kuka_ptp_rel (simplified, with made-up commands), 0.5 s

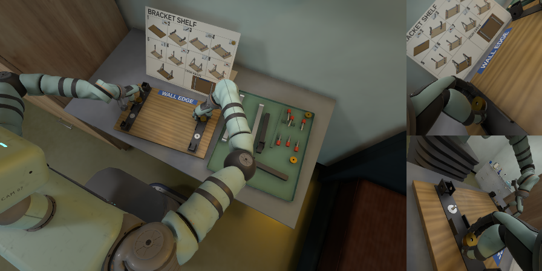R joints 72 34 -62 59 139 -97 -61, 533 -94 38, 1 0 -100, -52 85 0, 23, tips 13 19 105, 21 55 105, 5 54 106. L joints 60 68 -71 117 54 -69 91, 494 220 37, 0 0 -100, -99 10 0, 24, tips 13 -19 104, 20 -57 105, 5 -55 105. Torso joints 232. Base. Camera 194 -315 833, 31 22 -92, 45 -89 -5

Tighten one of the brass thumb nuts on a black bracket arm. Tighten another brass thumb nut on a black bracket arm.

R: PTP_REL {A1 -1.08, A2 1.72, A3 0.30, A4 3.17, A5 -2.09, A6 4.02, A7 3.01}
R: GRIP(5.5)
R: SET_thumb({thumb_x 0.8, thumb_y 15.1, thumb_z -3.4})
R: SET_index({index_x -1.3, index_y -3.5, index_z -1.9})
R: SET_middle({middle_x -0.9, middle_y -3.2, middle_z -2.5})
L: PTP_REL {A1 0.07, A2 0.96, A3 -0.31, A4 -0.40, A5 0.05, A6 4.65, A7 -6.17}
L: GRIP(6.3)
L: SET_thumb({thumb_x 0.9, thumb_y -11.8, thumb_z -1.9})
L: SET_index({index_x -0.6, index_y 6.3, index_z -1.8})
L: SET_middle({middle_x 0.1, middle_y 3.4, middle_z -1.7})
